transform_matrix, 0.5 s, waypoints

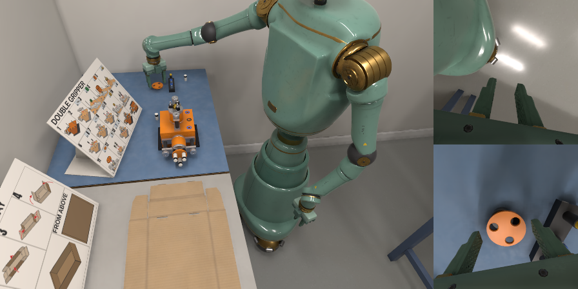R 482 -561 832, 0 1 -100, -97 -24 -1, 75. L 74 282 483, 0 0 -100, 2 100 0, 30. Base. Camera 729 688 1638, -31 -63 -71, -91 41 3
right matrix: 0.235 -0.972 0.005 0.482 -0.972 -0.235 0.011 -0.561 -0.010 -0.007 -1.000 0.832; gripper: 0.075
left matrix: -1.000 0.016 -0.002 0.074 0.016 1.000 0.001 0.282 0.002 0.001 -1.000 0.483; gripper: 0.030
base: 0.000 0.000 0.000

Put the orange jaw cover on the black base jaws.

right matrix: 0.236 -0.972 0.008 0.483 -0.972 -0.236 0.008 -0.561 -0.006 -0.009 -1.000 0.822
